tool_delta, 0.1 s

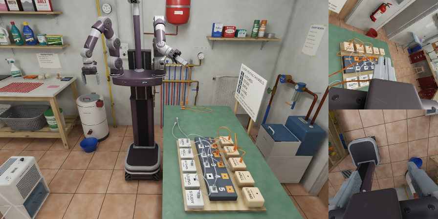R -553 506 1334, 0 100 0, -100 0 0, 94. L 138 308 1167, 68 35 -64, -36 -61 -71, 1. Base. Camera 823, 1 48 88, 100 -1 0

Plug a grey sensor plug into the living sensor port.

R500500500500500500500 L500500500500500500499 B500500500
